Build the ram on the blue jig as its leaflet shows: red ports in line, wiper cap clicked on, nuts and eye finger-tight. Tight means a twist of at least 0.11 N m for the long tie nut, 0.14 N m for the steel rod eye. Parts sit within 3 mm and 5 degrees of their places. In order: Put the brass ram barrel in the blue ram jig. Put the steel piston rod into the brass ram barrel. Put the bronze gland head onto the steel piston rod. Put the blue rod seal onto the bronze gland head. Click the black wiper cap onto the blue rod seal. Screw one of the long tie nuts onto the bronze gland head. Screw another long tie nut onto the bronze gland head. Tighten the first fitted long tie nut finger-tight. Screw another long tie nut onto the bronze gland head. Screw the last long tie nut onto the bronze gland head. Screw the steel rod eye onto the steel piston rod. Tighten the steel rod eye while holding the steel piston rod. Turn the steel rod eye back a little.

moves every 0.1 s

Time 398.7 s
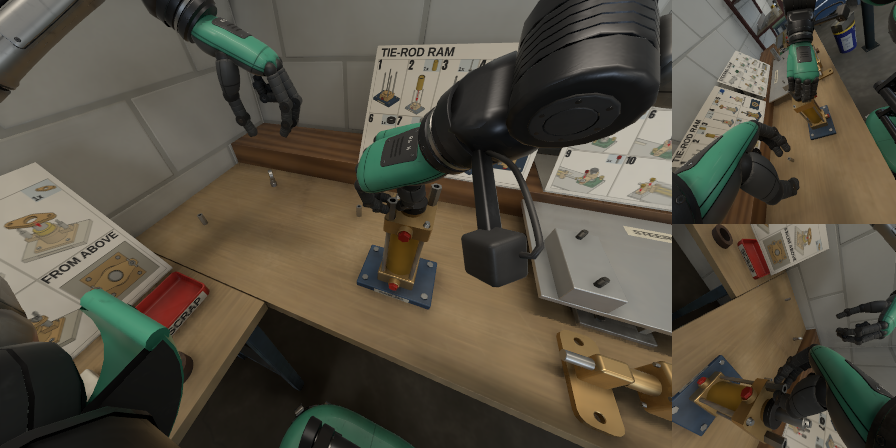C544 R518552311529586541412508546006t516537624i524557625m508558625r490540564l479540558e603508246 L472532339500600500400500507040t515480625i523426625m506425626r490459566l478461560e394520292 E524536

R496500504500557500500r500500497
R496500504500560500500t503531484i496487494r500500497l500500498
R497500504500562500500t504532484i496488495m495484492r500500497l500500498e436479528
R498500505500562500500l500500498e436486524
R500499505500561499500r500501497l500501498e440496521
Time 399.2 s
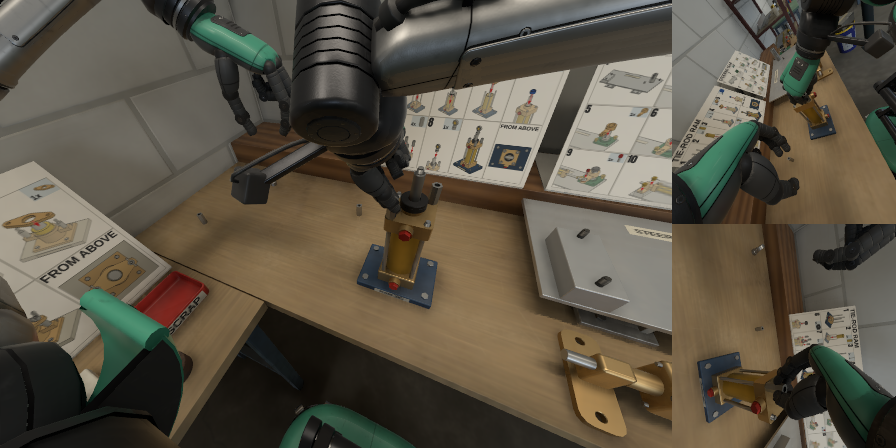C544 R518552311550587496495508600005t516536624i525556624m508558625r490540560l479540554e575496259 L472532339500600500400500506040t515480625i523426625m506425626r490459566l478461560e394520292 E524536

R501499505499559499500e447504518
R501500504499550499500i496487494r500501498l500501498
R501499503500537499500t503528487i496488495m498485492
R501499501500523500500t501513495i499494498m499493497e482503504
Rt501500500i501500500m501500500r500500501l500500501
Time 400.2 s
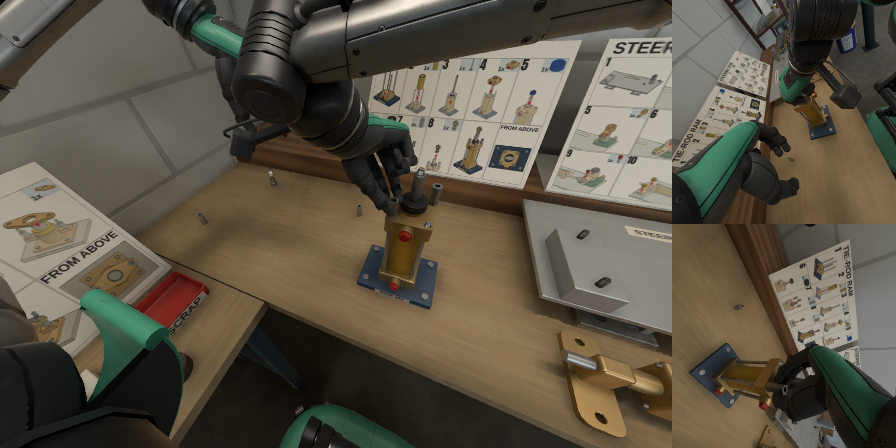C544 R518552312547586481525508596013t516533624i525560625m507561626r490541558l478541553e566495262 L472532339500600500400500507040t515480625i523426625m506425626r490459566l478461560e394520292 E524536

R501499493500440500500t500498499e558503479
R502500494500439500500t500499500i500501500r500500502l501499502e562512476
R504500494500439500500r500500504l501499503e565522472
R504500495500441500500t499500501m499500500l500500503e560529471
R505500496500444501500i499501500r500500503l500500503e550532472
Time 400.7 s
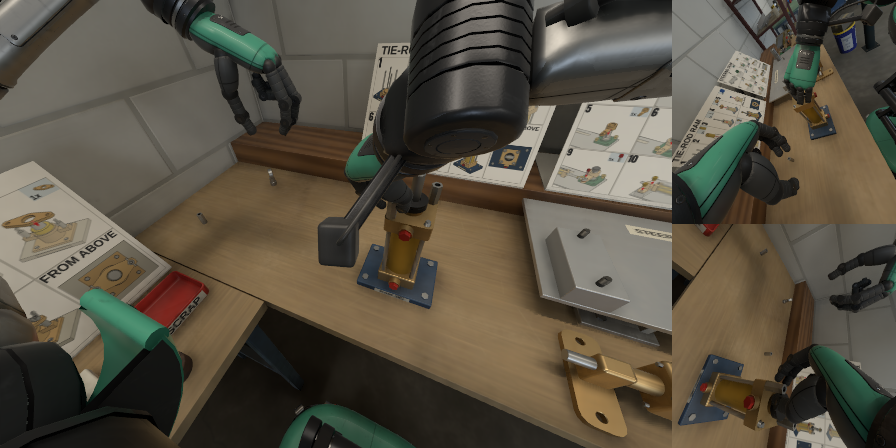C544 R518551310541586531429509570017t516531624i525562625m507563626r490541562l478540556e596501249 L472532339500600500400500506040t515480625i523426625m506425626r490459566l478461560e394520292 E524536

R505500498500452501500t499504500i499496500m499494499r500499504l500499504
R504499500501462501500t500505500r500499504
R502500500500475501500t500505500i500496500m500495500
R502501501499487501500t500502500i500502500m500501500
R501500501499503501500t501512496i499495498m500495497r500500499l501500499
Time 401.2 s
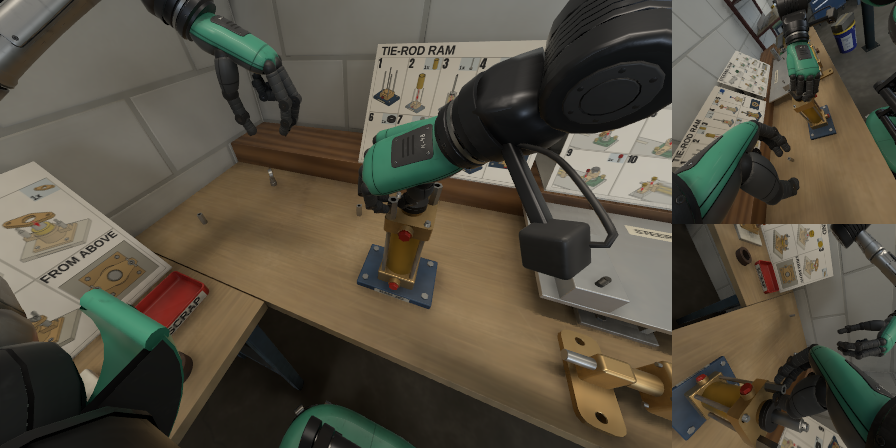C544 R518552310516586549402507518010t515534625i524559625m506559626r490540566l478539560e607513243 L472532339500600500400500507040t515480625i523426625m506425626r490459566l478461560e394520292 E524536

R498501501499520500500t502524490i498488496m499488494r500500497l501500497
R496500501499537500500t503527487i497485494m499485493
R495500502500550500500r500500497l500500497
R495500504500557500500t504529486i497485494m499485492r500500497
R496499505500561500500t504530485i497485494m499484492r500500497l501500498
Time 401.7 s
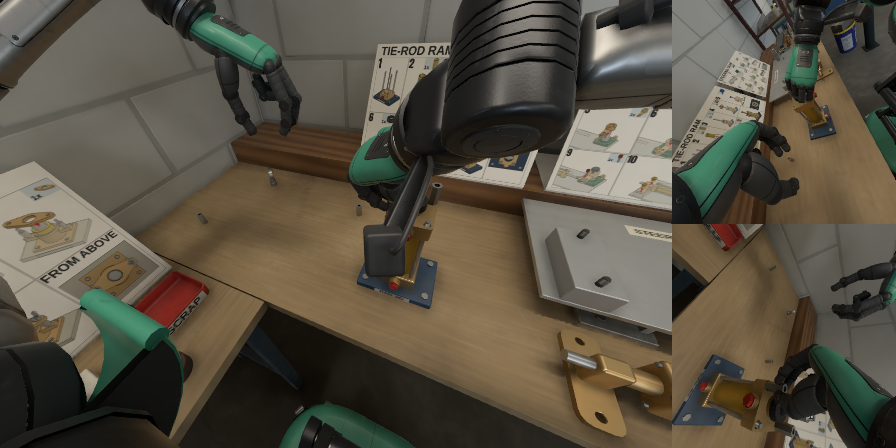C544 R518552311542587528433508574006t515537624i524557624m506558625r490540562l479540556e595502251 L472532339500600500400500507040t515480625i523426625m506425626r490459566l478461560e394520292 E524536

R497499506500562500500r500500497l501501498
R498499506501562499500m500486493r500500497l500501498e435486526
R499499506500562499500e439493521
R501499506500561499500t506531484r500501498l500500498e445502518
R502499505500553499500t504517494i498493498m500493497r500500499l500500499e455508515
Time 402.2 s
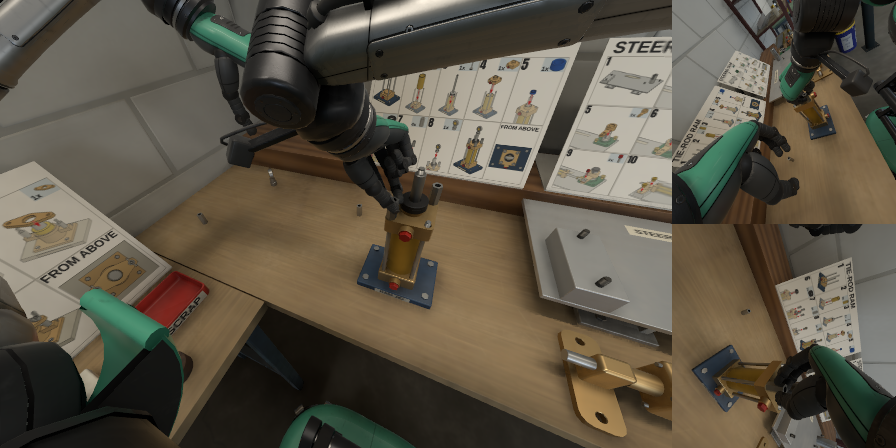C544 R518552311544587477533508594004t511537623i524555624m505557625r491540558l479540553e565497263 L472532339500600500400500507040t515480625i523426625m506425626r490459566l478461560e394520292 E524536

R502498503500541499500t502500500i500501500m500499500r500500501l500500501e468507509
R502498501499526499500t503499500i500503501m500501500
R501499499499512499500i500503500m500501499
Rt502500500i500502500m500501499
Rt501499500i500502500m500502500
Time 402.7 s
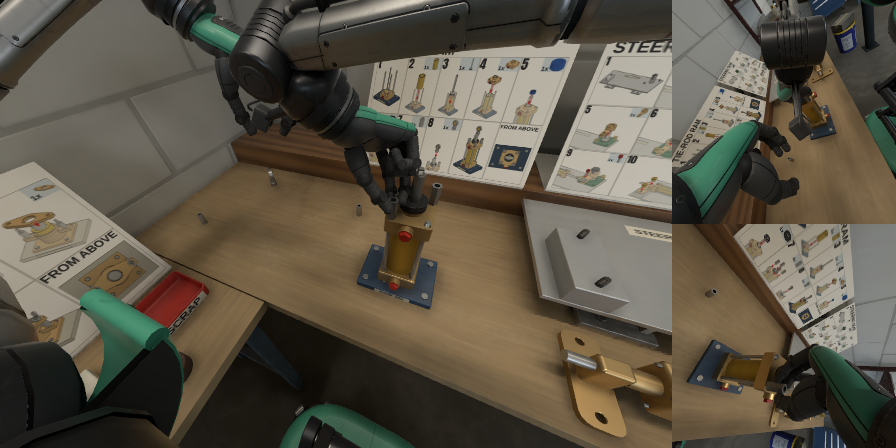C544 R518552312532586461569508572011t513534624i524559625m505560625r491540559l478540554e556499266 L472532339500600500400500507040t515480625i523426625m506425626r490459566l478461560e394520292 E524536

Rt501498500i500502500m500502500
R500500500500493500500e504494496
R499500499500480500500
R499500497500468500500t500499500r500500502l500500501
R499500495500459500500t501499500m501501500r500500503l500500502
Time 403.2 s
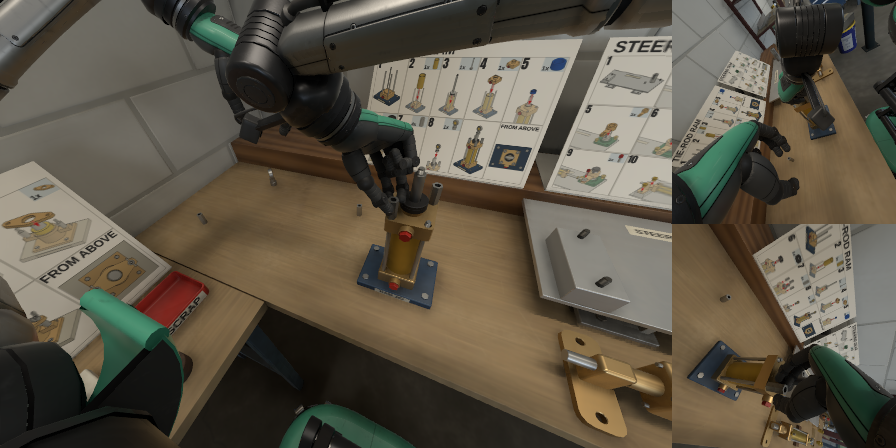C544 R518552312541586469549508587015t513532624i524561625m505562625r491540560l478540554e560497264 L472532339500600500400500506040t515480625i523426625m506425626r490459566l478461560e394520292 E524536

R499499495501454500500i500501500r500500504
R500499495501453501500r499501503l500500502e543495484
R501500495500453500500i500501501r500500502e546500482
R501499495500453500500r500500502l500500502e548505480
R502500495500453500500r500500502
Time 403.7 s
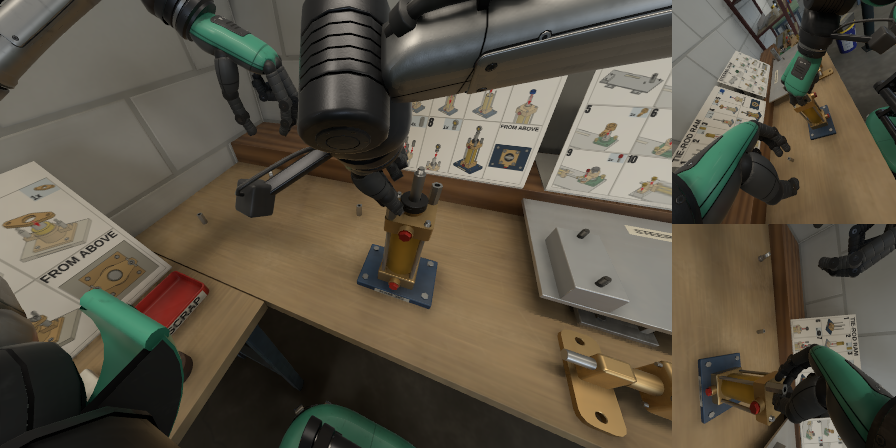C544 R518552311551586509469508595017t514531624i524563626m506563625r490540564l478540557e582496256 L472532339500600500400500506040t515480625i523426625m506425626r490459566l478461560e394520292 E524536

R503499496500453501500r500500502
R504501497500458501500t501504501i500494500m500496501l501499502
R503500498500467500500
R502500499500479500500t501504500i499493499m500495500
R501501500499489500500t500506499i499499499m500499499
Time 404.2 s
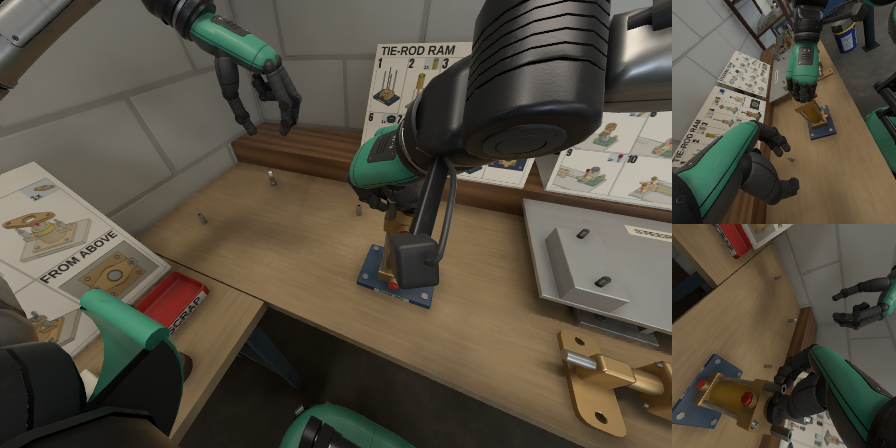C544 R518552310535586538418508557010t515534625i524559626m506559626r490540566l479539559e600505247 L472532339500600500400500507040t515480625i523426625m506425626r490459566l478461560e394520292 E524536

Rt501508498i499495499m500496498
R501500500t502521492i498489496m500490495r500500497l500500498
Rt504532485i496482493m499484492
Rt504534483i496481492m499483491r500500497l500500497
R500500501500506500500r500500497e494493502
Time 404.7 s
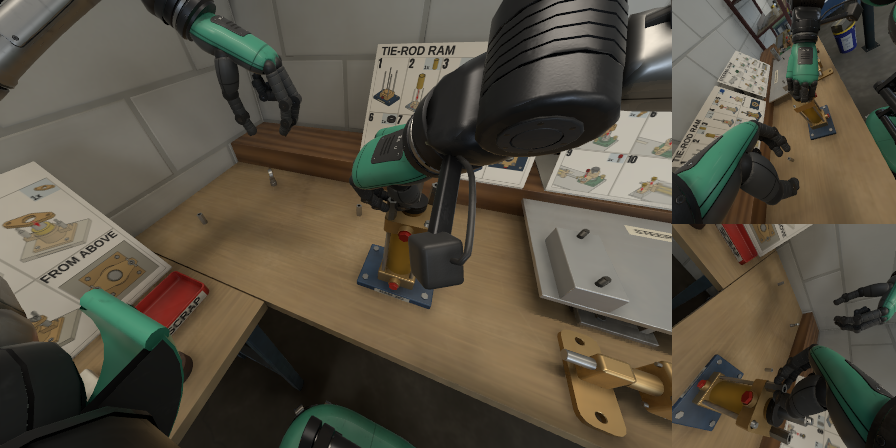C544 R518552310533586539416508554006t516537624i524557626m507558625r490540563l479539557e601506247 L472532339500600500400500507040t515480625i523426625m506425626r490459566l478461560e394520292 E524536

R499500501500518500500i496483492l501501498
R498500501500530500500t503533483i495484493r500500497l501501498
R498500502500537500500r500500497l500501498
R499500504500541500500e459480519
R499500504500543500500t508534483i496488495m494482491r499501497l500500498e455481518
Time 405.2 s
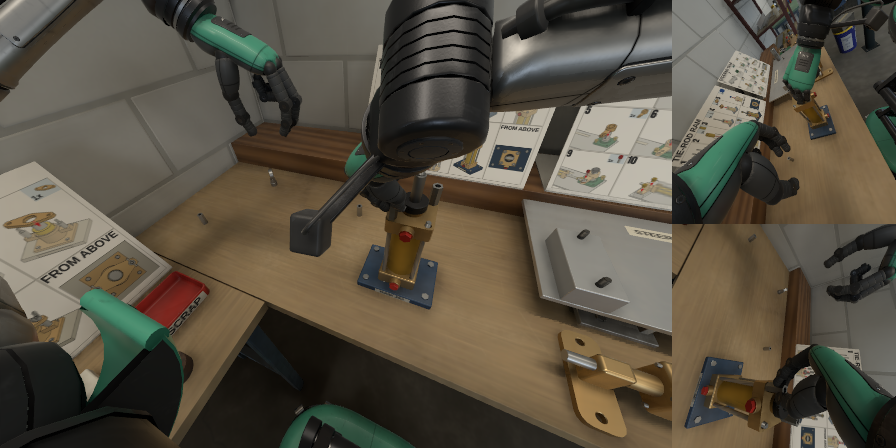C544 R518552311547586518452508588005t511535624i524553624m511559625r491540559l479541554e588498254 L472532339500600500400500507040t515480625i523426625m506425626r490459566l478461560e394520292 E524536

R500499504500542500500e455487517
R501498504500540499500t512534483i497489495m499484492l500501498e457493516
R501498503500531499500t513534483i497487494m505489495r500501499e468496511
R502498502500517499500
Rm501486492r500501499l500500499
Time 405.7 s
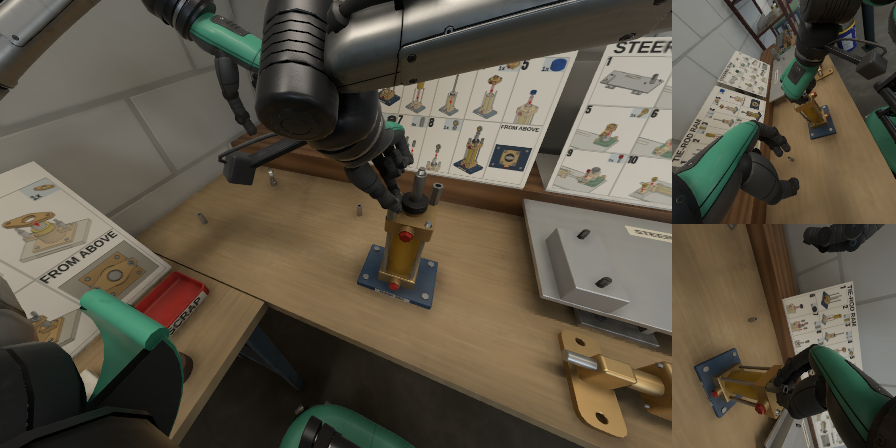C544 R518552311549587490508507599004t509536624i524554625m505557625r490542557l478542552e572495260 L472532339500600500400500507040t515480625i523426625m506425626r490459566l478461560e394520292 E524536

R501499499
hold
Rt507518494i499491497m502493497
Rt500499500i500499500m501500500
Rt500499500i500501500m501501500
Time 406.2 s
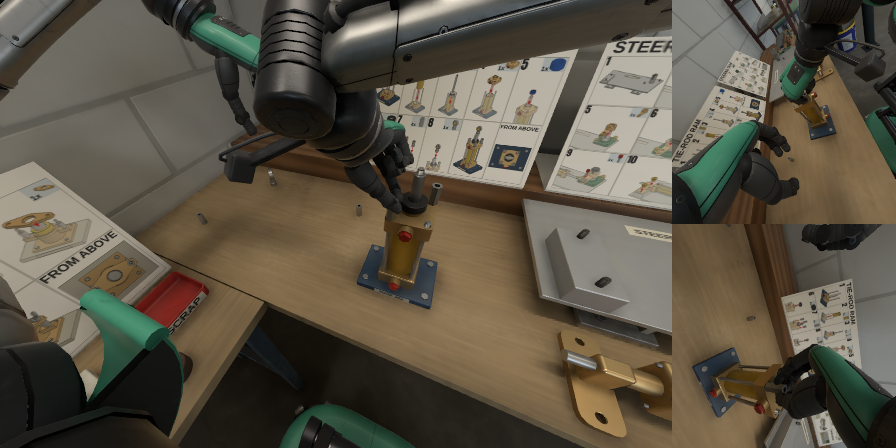C544 R518552311549586490508507599007t510535624i524556625m504556625r490542556l478542551e571495260 L472532339500600500400500507040t515480625i523426625m506425626r490459566l478461560e394520292 E524536

Rt500499500i499502500m500502500
Rt501499500i499502500m500502500
Rt501498500i500502500m500502500
Rt502494500i500506500m501507500r500498503l501498502
Rt503496500i500506499r500498506l501498505
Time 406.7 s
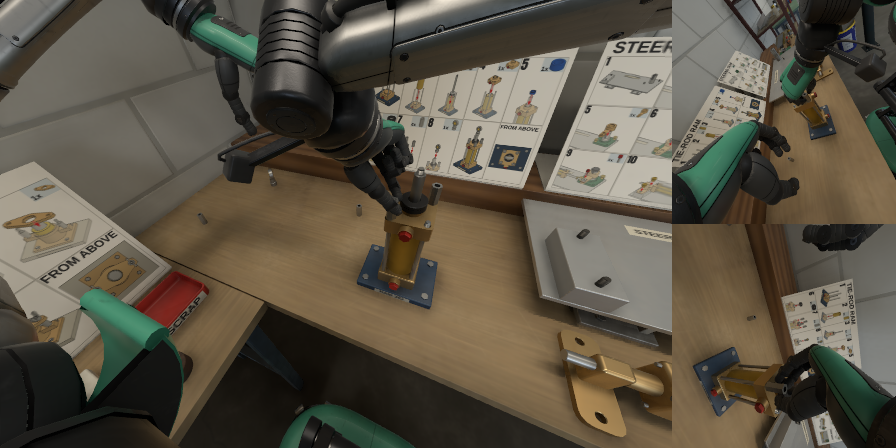C544 R518552311550586489508508599015t511531624i524561626m504561625r490541557l478541551e571495260 L472532339500600500400500507040t515480625i523426625m506425626r490459566l478461560e394520292 E524536

Rt503498500i500503500m501503501r500499505l501498505
Rm501500500r500500503
Rt502500500m501499500r500500502l500500502
Rr500500502l500500502
Rr500500502
Rr500500502l500500502
Rr500500502
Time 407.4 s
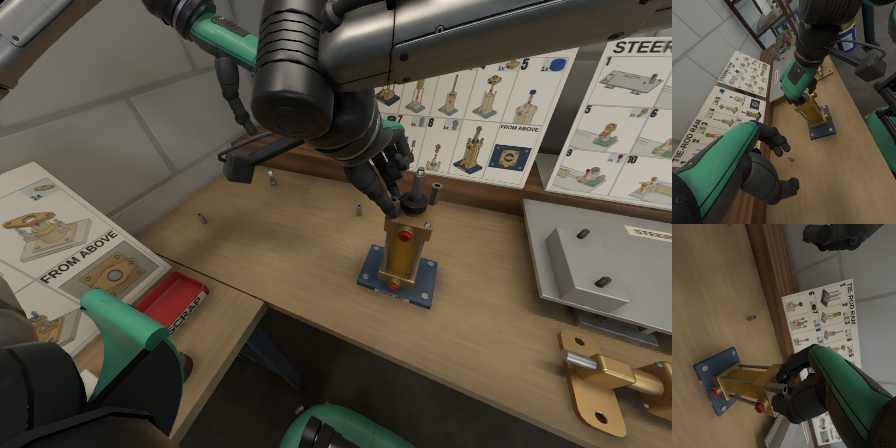C544 R518552311550586489508508599020t515529624i523564626m506564625r490540565l478539559e571495260 L472532339500600500400500507040t515480625i523426625m506425626r490459566l478461560e394520292 E524536

R500500499500494500500r500500502
R501500498500482500500t500501500
R501499497500470500500
R502499496500462500500
R502499496500463500500t500505500i500495500m500495500e540508483
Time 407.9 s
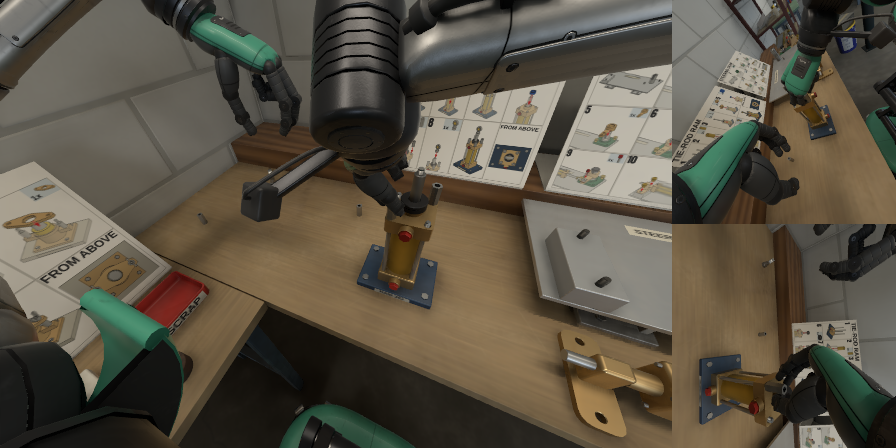C544 R518552311550586511466508594019t515530624i524564626m506564625r490540566l478539559e581496257 L472532339500600500400500507040t515480625i523426625m506425626r490459566l478461560e394520292 E524536

R502500497501470500500e533509485
R501500498501480500500t500505500i500494500m500495500
R500500499500489500500t500504500i500499499m500495500
R500500499t500501500i500497499m500499500
Rt501511496i499492497m500495497r500500499l501500499
